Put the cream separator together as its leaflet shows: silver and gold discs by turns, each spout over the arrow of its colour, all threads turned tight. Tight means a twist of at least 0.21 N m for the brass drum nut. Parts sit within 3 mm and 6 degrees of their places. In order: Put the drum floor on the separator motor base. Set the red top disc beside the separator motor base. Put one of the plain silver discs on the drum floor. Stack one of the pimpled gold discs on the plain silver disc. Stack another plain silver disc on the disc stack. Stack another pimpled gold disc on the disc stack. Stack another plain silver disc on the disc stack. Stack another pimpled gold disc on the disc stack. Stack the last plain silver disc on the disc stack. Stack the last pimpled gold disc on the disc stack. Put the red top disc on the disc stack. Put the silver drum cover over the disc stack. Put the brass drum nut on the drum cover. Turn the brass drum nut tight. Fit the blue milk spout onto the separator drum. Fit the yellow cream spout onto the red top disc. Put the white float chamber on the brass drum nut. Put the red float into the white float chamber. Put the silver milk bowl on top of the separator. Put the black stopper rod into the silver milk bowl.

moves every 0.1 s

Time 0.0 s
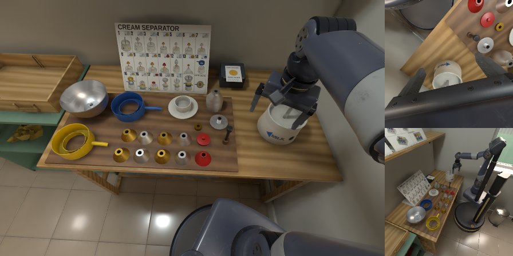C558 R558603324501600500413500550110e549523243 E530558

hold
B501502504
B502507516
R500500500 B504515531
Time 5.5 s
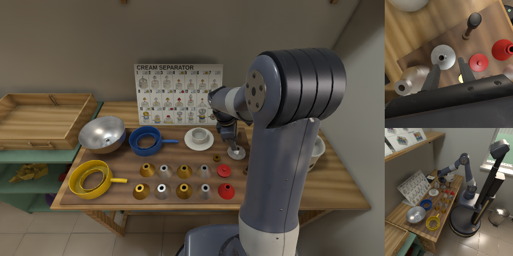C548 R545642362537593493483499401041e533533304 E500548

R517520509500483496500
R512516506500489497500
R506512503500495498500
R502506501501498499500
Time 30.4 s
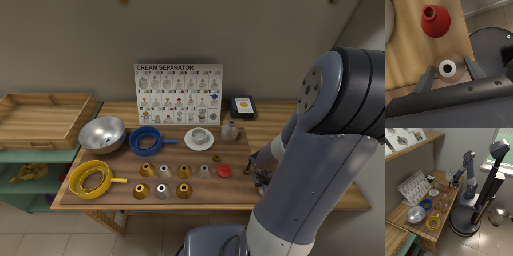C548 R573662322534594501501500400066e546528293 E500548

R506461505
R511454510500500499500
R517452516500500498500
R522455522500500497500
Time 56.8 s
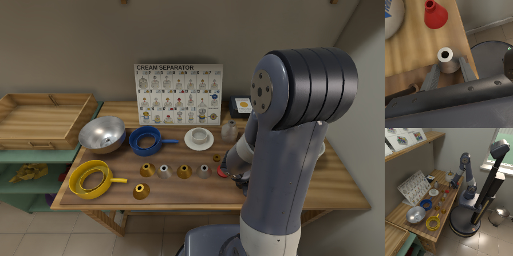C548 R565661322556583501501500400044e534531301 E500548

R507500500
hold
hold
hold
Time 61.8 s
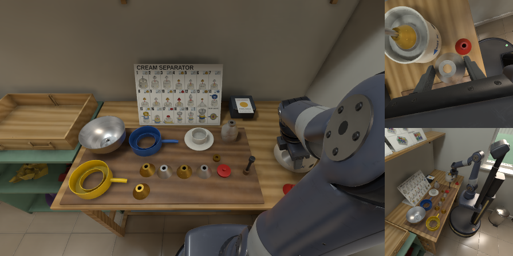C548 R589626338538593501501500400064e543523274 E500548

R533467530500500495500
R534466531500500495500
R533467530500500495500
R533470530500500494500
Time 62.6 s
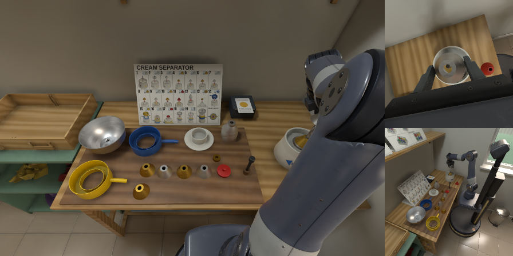C548 R614606361549587500501500400064e551528290 E500548

R503527503
R500526500
R500518499
R500509499
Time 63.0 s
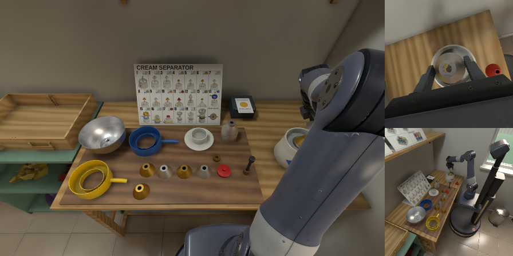C548 R615617362550587501501500400064e553529294 E500548

hold
hold
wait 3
R499499499
hold
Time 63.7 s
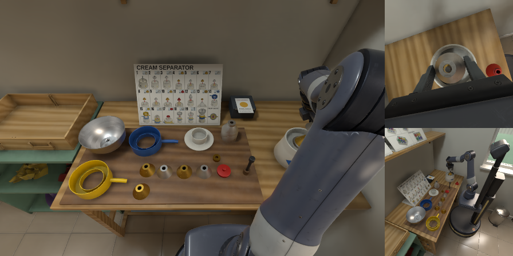C548 R614617362550587501501500400064e553529294 E500548

R499500500
hold
hold
R499502500
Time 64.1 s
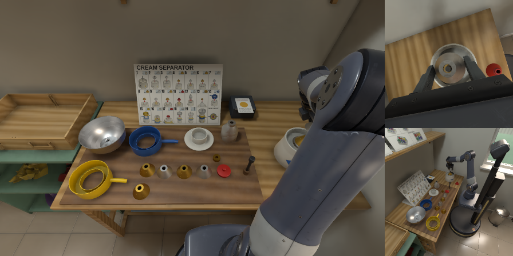C548 R614617362550587501501500400064e553529294 E500548

R499506500
R499513500
R500520500
R500527499
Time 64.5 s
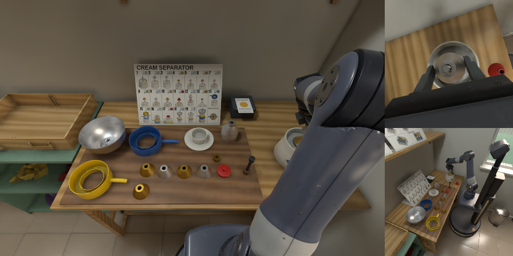C548 R614624363550587501501500400064e554530297 E500548

R500530499
R500527499
R500521499
R500514499
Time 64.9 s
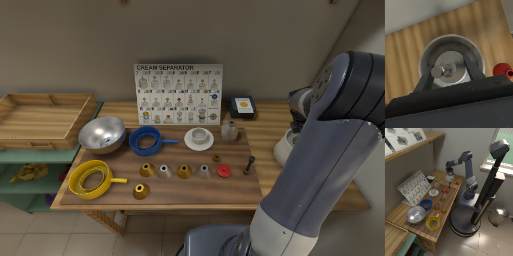C548 R614635362549587501501500400064e557533302 E500548

R500508499
R500504499
hold
hold
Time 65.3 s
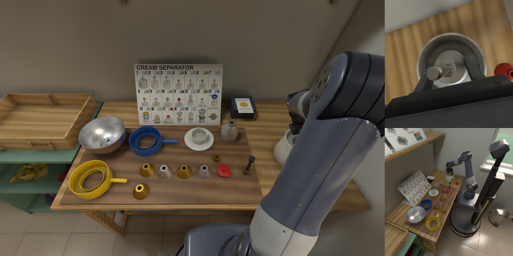C548 R614637362550587501501500400064e557534303 E500548

R500500499500500500510
hold
hold
hold
R499498500
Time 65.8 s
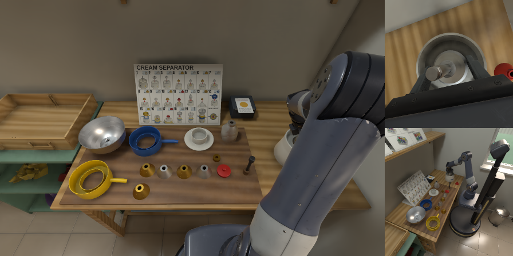C548 R614637362550587501501500400074e557534303 E500548

R499493500
R499487500
R493482499500502500500
R483480498500505500494
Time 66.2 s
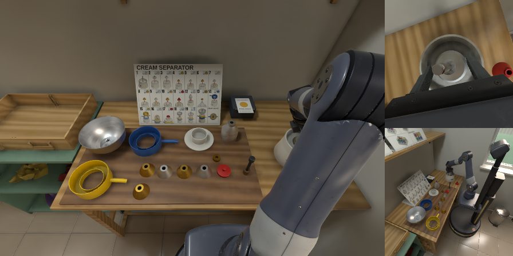C548 R613632362550587500500500400074e556532301 E500548

R468485496500508501500
R456491495500512502500
R449498494500514502500
R446502494500515503500
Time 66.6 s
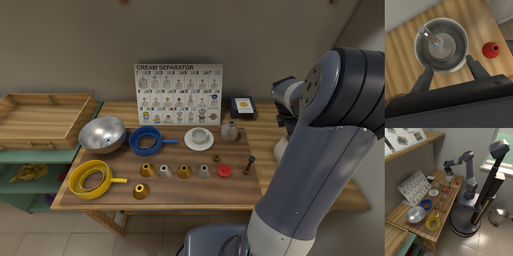C548 R596628360548588493484501401074e549530298 E500548

R445505494500515503500
R445506494500515503494
R445506493500515503500
R445506493500515503494
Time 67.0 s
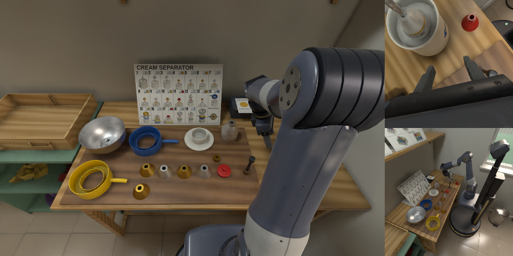C548 R572630358542589484463501407064e542530299 E500548

R444507494501516503500
R445507494501516503494
R445506494501515503500
R446506495501515503494
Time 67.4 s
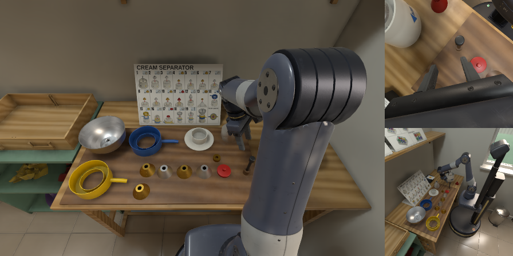C548 R548633355534591477443501418052e535531301 E500548

R445506495501515502500
R445506495501515502500
R445506495502515503500
R444507495502516503500
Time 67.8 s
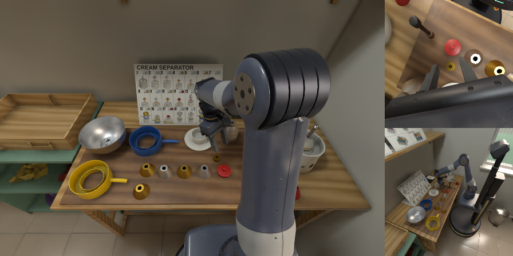C548 R525635353526593472426501432046e528533304 E500548

R445507495502515502500
R445508495502515502500
R448512495502515502500
R453518496502514502500
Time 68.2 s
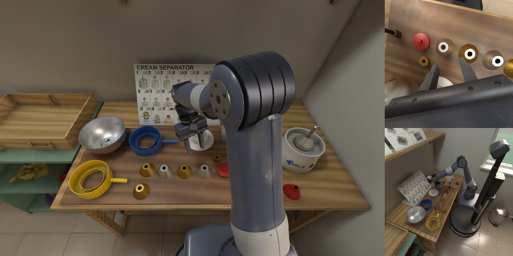C548 R501639351518594470413501450046e519536306 E500548

R464525497501510501500
R474529498501507501500
R486525499501504501500
R496517499
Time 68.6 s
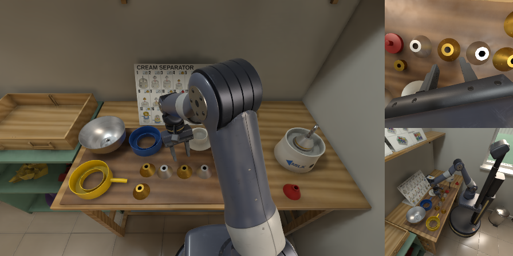C548 R489650350514594470408501460046e513541312 E500548

R500508500
hold
hold
R501499499
hold
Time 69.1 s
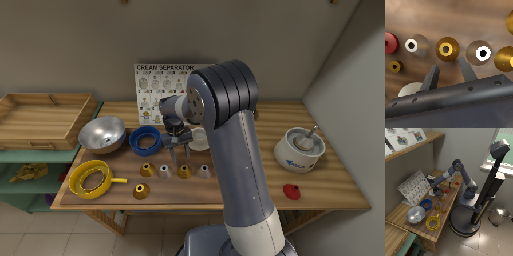C548 R489652350513594470408500460046e512542313 E500548

hold
R502500499
hold
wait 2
R501505498
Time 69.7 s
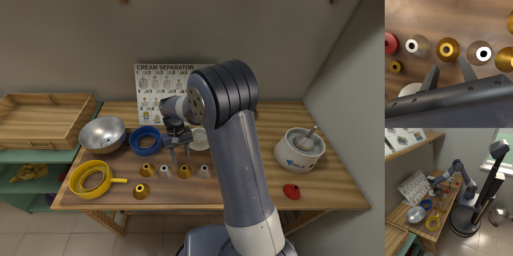C548 R489652350513594470408500460046e512542312 E500548

R501513496
R501520497
R501522497
R504516492500496500500
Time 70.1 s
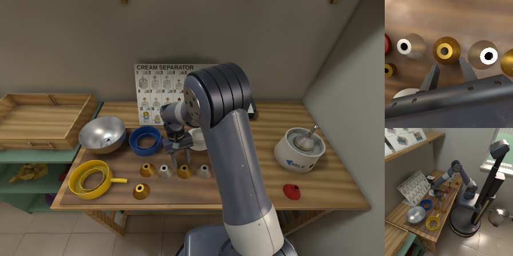C548 R490660349513594470408500460046e510545316 E500548

R506506486500492501500
R508500480501487501500
R510500477501483500500
R510499477500481500500
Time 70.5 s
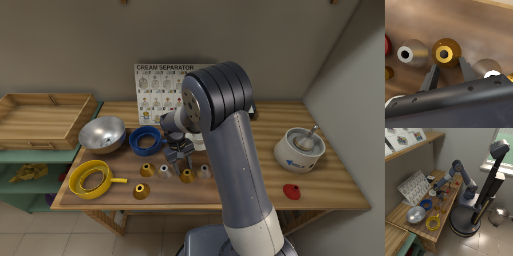C548 R493662341518595473417500444046e510542311 E500548

R511499478500481500500
R512499479500481500500
R513499480500481500500
R515499482500481500497
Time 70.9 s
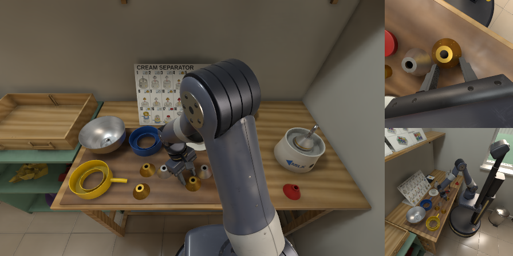C548 R497662333525595480436500423046e510538305 E500548

R517499482500481500508
R520499483500481500500
R523500484500481500500
R526499485500481500500
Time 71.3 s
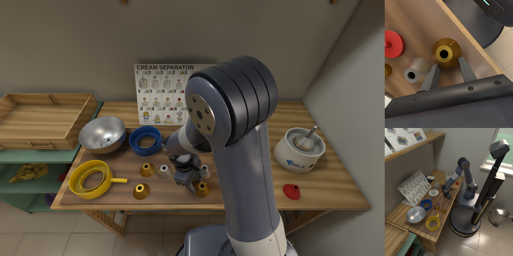C548 R506662325530595488461500408044e513534299 E500548

R530499485500482500500
R536499487500483500500
R541499489500484500500
R544499492500487500500
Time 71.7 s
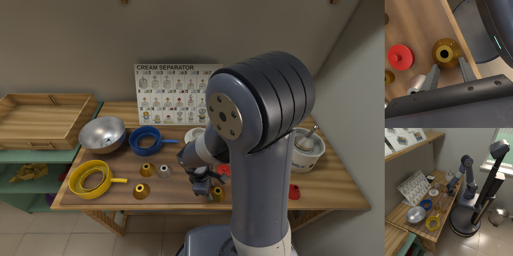C548 R521662320532595496486500401044e520530294 E500548

R544499494500490500500
R545500497500492500500
R544500499500495499500
R544500501500497499500
